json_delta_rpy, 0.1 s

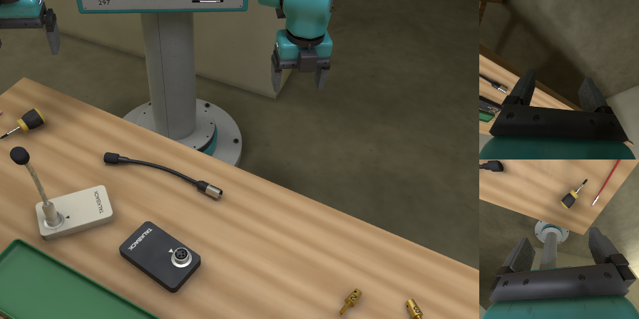R 626 -233 994, 0 0 -100, 0 -100 0, 94. L 669 272 928, 1 0 -100, -4 100 0, 75. Camera 1402 61 1557, -64 10 -76, 9 99 4

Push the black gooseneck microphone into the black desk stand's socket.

{"right": {"position": {"x": 0.0, "y": 0.1, "z": 0.0}}, "left": {"position": {"x": 11.7, "y": -15.4, "z": -3.4}, "rotation": {"roll": 0.7, "pitch": -1.2, "yaw": 3.6}, "grip": 0.54}}
